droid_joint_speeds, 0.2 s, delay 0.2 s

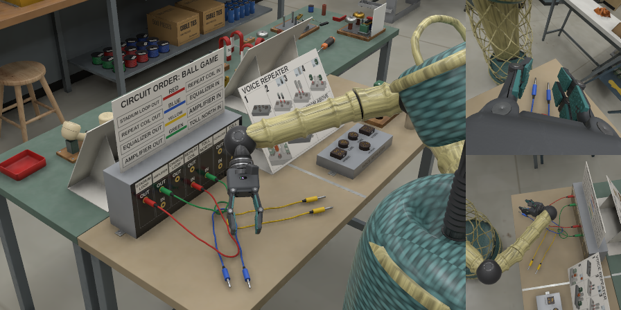R joints 93 43 74 101 -33 -77 80, 600 -55 151, -66 50 -56, 60 80 1, 50. Torso joints 690. Camera -275 743 1139, 63 -55 -55, -66 -75 0

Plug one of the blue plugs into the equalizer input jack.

[-0.09, -0.05, -0.06, -0.02, -0.06, 0.07, -0.09, 0.56, -0.016]
